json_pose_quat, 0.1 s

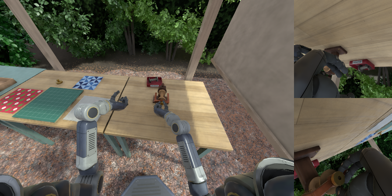R 556 -128 133, 98 -18 1, 16 84 -52, 17, tips 11 30 123, 22 69 125, 5 55 120, -10 43 56, -22 42 51. L 548 129 224, 98 -19 0, 10 53 84, 40, tips 15 -19 125, 23 -74 126, 6 -74 125, -10 -40 66, -21 -39 59. Base. Camera 113 -3 637, 70 -4 -71, -5 -100 0
{"right": {"position": [0.556, -0.128, 0.133], "rotation": [0.664, -0.126, 0.692, -0.254], "gripper": 0.017, "thumb": [0.011, 0.030, 0.123], "index": [0.022, 0.069, 0.125], "middle": [0.005, 0.055, 0.120], "ring": [-0.010, 0.043, 0.056], "little": [-0.022, 0.042, 0.051]}, "left": {"position": [0.548, 0.129, 0.224], "rotation": [0.651, 0.395, 0.586, 0.278], "gripper": 0.040, "thumb": [0.015, -0.019, 0.125], "index": [0.023, -0.074, 0.126], "middle": [0.006, -0.074, 0.125], "ring": [-0.010, -0.040, 0.066], "little": [-0.021, -0.039, 0.059]}, "base": [0.000, 0.000, 0.000]}

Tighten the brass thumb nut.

{"right": {"position": [0.555, -0.129, 0.126], "rotation": [0.660, -0.130, 0.694, -0.256], "gripper": 0.049, "thumb": [0.014, 0.013, 0.124], "index": [0.023, 0.086, 0.125], "middle": [0.006, 0.083, 0.125], "ring": [-0.010, 0.042, 0.060], "little": [-0.022, 0.041, 0.054]}, "left": {"position": [0.548, 0.128, 0.224], "index": [0.023, -0.073, 0.126], "middle": [0.006, -0.075, 0.125], "little": [-0.022, -0.039, 0.059]}, "base": [0.000, 0.000, 0.001]}
